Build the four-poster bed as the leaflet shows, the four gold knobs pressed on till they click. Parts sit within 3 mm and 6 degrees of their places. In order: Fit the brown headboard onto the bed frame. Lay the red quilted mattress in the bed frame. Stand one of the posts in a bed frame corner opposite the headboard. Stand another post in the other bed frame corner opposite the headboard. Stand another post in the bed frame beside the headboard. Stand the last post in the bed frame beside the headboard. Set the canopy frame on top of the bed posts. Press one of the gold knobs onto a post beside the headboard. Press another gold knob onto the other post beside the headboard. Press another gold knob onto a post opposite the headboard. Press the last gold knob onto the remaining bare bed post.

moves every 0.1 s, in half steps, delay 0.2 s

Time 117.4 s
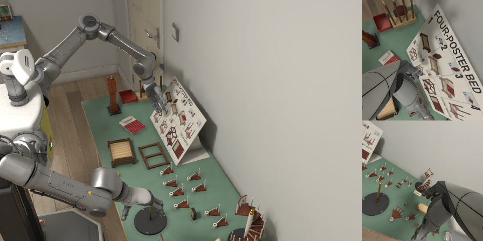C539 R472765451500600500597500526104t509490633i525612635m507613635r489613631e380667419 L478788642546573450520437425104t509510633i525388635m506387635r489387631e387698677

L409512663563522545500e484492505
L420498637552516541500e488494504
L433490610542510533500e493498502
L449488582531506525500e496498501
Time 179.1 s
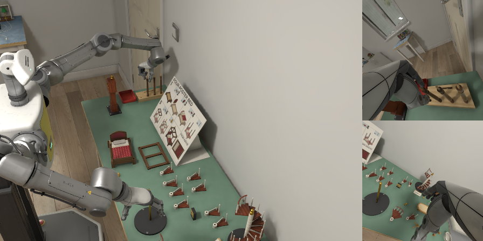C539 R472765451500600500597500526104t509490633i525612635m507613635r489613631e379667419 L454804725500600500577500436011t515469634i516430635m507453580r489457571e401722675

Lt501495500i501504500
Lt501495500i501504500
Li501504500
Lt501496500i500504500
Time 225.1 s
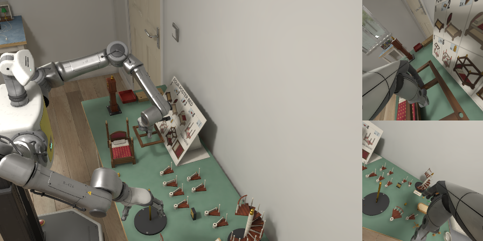C539 R472765450500600500597500526104t509490633i525612635m507613635r489613631e379667419 L464804605501600499540499408000t518459622i519435623m507452568r489454561e428707634

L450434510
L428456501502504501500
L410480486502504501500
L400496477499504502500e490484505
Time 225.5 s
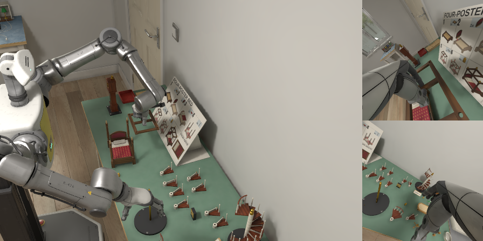C539 R472765451500600500597500526104t509490633i525612635m507613635r489613631e379667419 L455790606501600499537499407000t518459622i519435623m507452568r489454561e421696641

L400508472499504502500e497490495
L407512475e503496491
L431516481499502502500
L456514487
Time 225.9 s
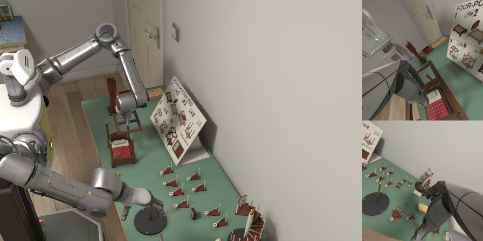C539 R472765450500600500597500526104t509490633i525612635m507613635r489613631e380667419 L435791601501600500535499406000t518459622i519435623m507452568r489454561e420693641

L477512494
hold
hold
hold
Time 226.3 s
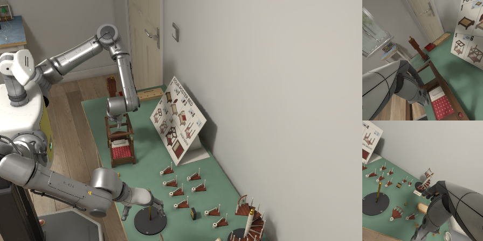C539 R472765450500600500597500526104t509490633i525612635m507613635r489613631e380667419 L429793599501600499534499406000t518459622i519435623m507452568r489454561e421694640

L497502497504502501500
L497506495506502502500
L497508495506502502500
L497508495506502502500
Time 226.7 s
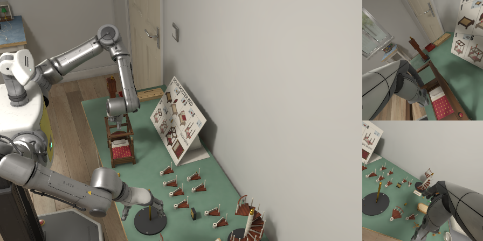C539 R472765450500600500597500526104t509490633i525612635m507613635r489613631e380667419 L429794599500600502533502406000t518459622i519435623m507452568r489454561e422695638

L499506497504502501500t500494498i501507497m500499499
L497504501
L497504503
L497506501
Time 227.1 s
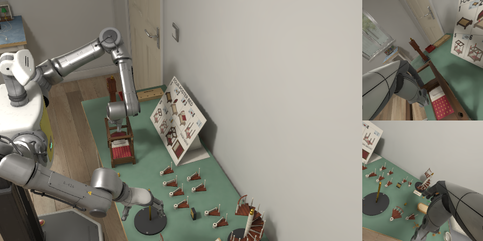C539 R472765450500600500597500526104t509490633i525612635m507613635r489613631e380667419 L429795598498600504532505405000t518459622i519435623m507451568r489454561e424696636

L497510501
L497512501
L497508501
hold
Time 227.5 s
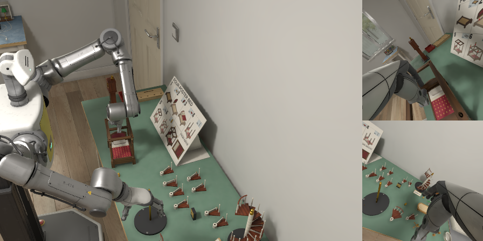C539 R472765450500600500597500526104t509490633i525612635m507613635r489613631e380667419 L429797598499600504532505405000t518459622i519435623m507451567r489454561e425698635

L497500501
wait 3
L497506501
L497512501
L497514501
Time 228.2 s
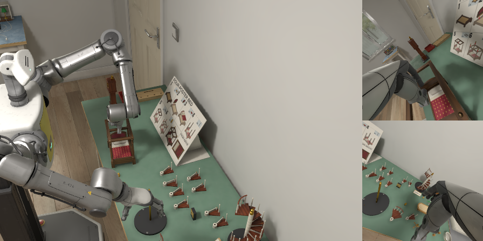C539 R472765450500600500597500526104t509490633i525612635m507613635r489613631e380667419 L429798598499600504532504405000t518459622i519435623m507451567r489454561e425698635

L497510501t500495498i501505497
L497506501t500498499i500502499
Lt500501500i500499500
hold
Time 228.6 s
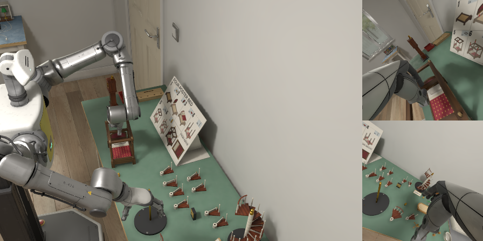C539 R472765450500600500597500526104t509490633i525612635m507613635r489613631e380667419 L429801598498600504532504405000t518459622i519435623m507451567r489454561e426700635

Lt500501500i500499500
Lt500501500i500499500
Lt499503500i499497500
Lt499508500i499494500m500501504r500501503
Lm500502507r500501506
Li500498500m500502508r500501506
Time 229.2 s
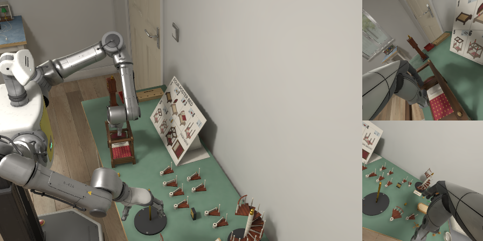C539 R472765450500600500597500526104t509490633i525612635m507613635r489613631e380667419 L429801598499600504532504405004t518462622i518432623m507451567r489454561e426700635

Li500501500m500501508r500501506
Lr500501505
Lm500499504r500501504
hold
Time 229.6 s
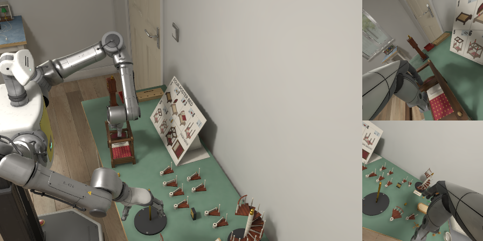C539 R472765450500600500597500526104t509490633i525612635m507613635r489613631e380667419 L429801598499600504532504405011t517468622i518429623m507454577r489456568e426700635

hold
L497486501
L497470501
L497458501
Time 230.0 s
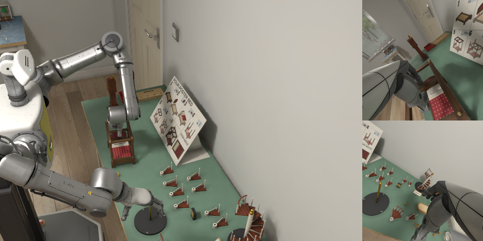C539 R472765450500600500597500526104t509490633i525612635m507613635r489613631e380667419 L429800598498600504532504405011t517469622i518429623m507453580r489456571e426700635

L497454501
L497460501
L497470501
hold
